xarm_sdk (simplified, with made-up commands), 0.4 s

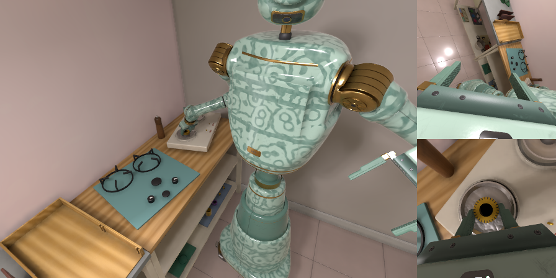R -8 -613 76, -6 -48 -87, -99 13 0, 52. L 260 368 464, 53 -52 -67, -31 -85 41, 110. Base. Camera 686 335 842, -56 -59 -58, -70 71 -6
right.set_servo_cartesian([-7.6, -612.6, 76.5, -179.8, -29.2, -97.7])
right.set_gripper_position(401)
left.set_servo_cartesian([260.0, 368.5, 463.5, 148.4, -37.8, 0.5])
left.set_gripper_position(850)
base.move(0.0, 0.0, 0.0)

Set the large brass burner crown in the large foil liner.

right.set_servo_cartesian([-7.6, -612.5, 75.2, -179.8, -29.4, -97.7])
right.set_gripper_position(502)
left.set_servo_cartesian([260.2, 368.6, 463.4, 148.4, -37.8, 0.5])
